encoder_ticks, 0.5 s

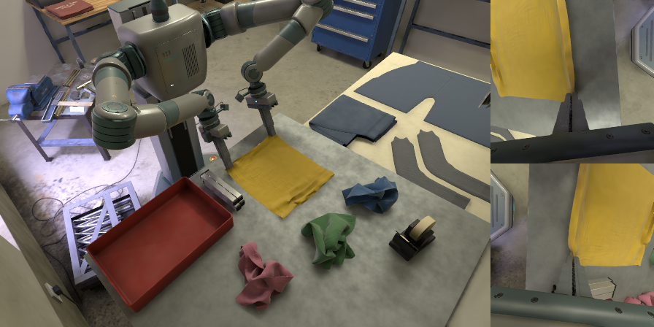R joints 103 28 -115 138 -120 77 24, 495 -110 33, 40 0 -92, 92 1 40, 3. L joints 111 27 -126 139 -121 69 29, 492 130 33, 39 0 -92, -92 -1 -39, 2. Torso joints 659. Base. Camera 1134 -585 887, -51 45 -73, 70 71 -5
3220,2372,734,3616,688,2927,2326,3,3312,2359,616,3633,673,2830,2377,2,659,0,0,2048

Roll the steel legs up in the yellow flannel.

3211,2370,735,3624,716,2921,2328,5,3306,2357,616,3641,701,2820,2375,5,658,0,0,2048
